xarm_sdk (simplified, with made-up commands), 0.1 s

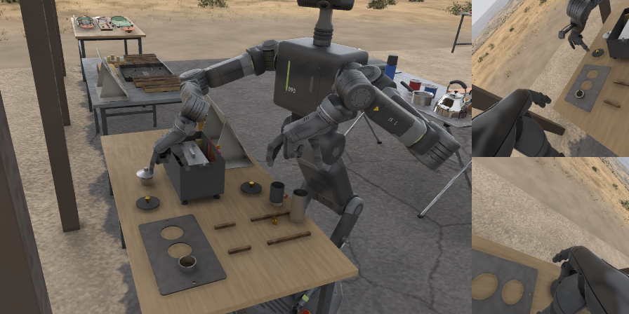R 558 -87 259, -9 4 -99, 85 -52 -10, 71, tips 15 -12 123, 16 105 124, 6 44 74, -10 40 66, -22 40 59. L 449 344 443, 0 0 -100, -71 70 0, 96, tips 15 12 123, 24 -105 124, 6 -106 125, -10 -40 67, -22 -39 60. Base. Camera 1104 907 883, -57 -69 -45, -78 62 4
right.set_servo_cartesian([557.7, -87.2, 258.7, -174.1, 0.7, 58.3])
right.set_gripper_position(633)
right.move_thumb(15.3, -12.0, 122.9)
right.move_index(15.6, 105.2, 123.6)
right.move_middle(6.1, 43.7, 74.5)
right.move_ring(-9.9, 40.4, 65.6)
right.move_little(-21.7, 39.5, 59.4)
left.set_servo_cartesian([449.2, 343.9, 443.3, -180.0, -0.2, -134.7])
left.set_gripper_position(850)
left.move_thumb(15.1, 12.3, 123.0)
left.move_index(24.1, -105.4, 124.3)
left.move_middle(5.9, -106.2, 125.3)
left.move_ring(-9.7, -40.5, 66.5)
left.move_little(-21.6, -39.1, 60.1)
base.move(0.0, 0.0, 0.0)

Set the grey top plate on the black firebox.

right.set_servo_cartesian([557.3, -87.1, 259.0, -174.2, 0.6, 58.4])
right.set_gripper_position(634)
right.move_thumb(15.3, -12.2, 122.9)
right.move_index(16.0, 104.6, 124.1)
right.move_middle(6.0, 43.2, 75.0)
right.move_ring(-9.9, 40.4, 65.3)
right.move_little(-21.5, 39.5, 59.5)
left.set_servo_cartesian([448.8, 343.8, 443.6, -179.9, -0.1, -134.7])
left.move_thumb(15.0, 12.0, 123.1)
left.move_index(23.6, -105.5, 124.3)
left.move_middle(5.5, -106.2, 125.3)
left.move_ring(-9.7, -40.5, 67.1)
left.move_little(-21.2, -39.1, 60.4)
base.move(15.9, 11.9, -0.6)
